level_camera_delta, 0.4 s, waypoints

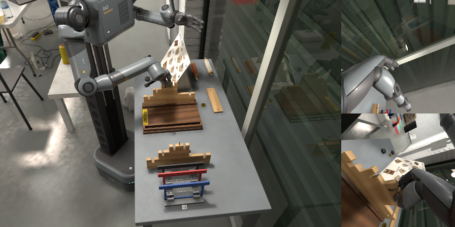R -9 923 1191, 48 87 13, -18 -4 98, 9, tips 18 37 121, 25 63 123, 6 62 123, -14 43 56. L 103 564 1235, 10 -16 -98, -97 -22 -6, 96, tips 17 13 122, 29 -106 123, 6 -107 125, -18 -107 121. Base. Camera 1105, 0 70 71, 100 0 0

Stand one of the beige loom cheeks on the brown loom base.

R498505499500500499491t506538477i498478490m500479488r500500500 L500500500500500500500 B500500500
